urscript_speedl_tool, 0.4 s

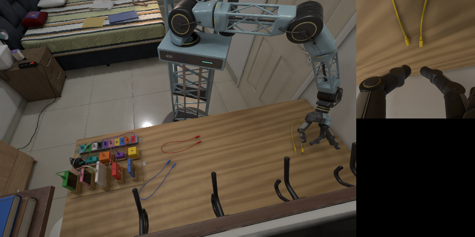R 721 911 473, -22 77 -59, 93 -3 -38, 18, tips 0 -22 176, 30 125 156, 0 19 178, -30 125 157. Camera 1016, -3 81 58, 100 4 0

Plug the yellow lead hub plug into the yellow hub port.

speedl(in_tool([0.022, 0.011, 0.021, 0.00, -0.01, 0.00]), a=5)
rq_move(226)
set_thumb([0.000, 0.000, 0.000])
set_index([0.000, 0.000, 0.000])
set_middle([0.000, 0.000, 0.000])
set_ring([0.000, 0.000, 0.000])
